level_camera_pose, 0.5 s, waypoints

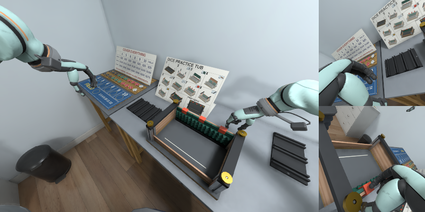R 298 370 265, 0 100 0, -95 0 30, 18, tips 10 20 104, 12 64 105, 5 36 62. L -256 195 317, 0 100 0, -20 0 -98, 40, tips 13 -13 105, 20 -65 106, 6 -66 106. Base. Camera 517, -2 67 74, 100 3 0
R574593316500600500405500530018t500500500i500500500m500500500 L436549329500600500480500402040t500500500i500500500m500500500 B500500500

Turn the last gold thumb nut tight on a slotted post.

R575593310501600500405501530027t506492500m500500499 L436549329500600500480500402041
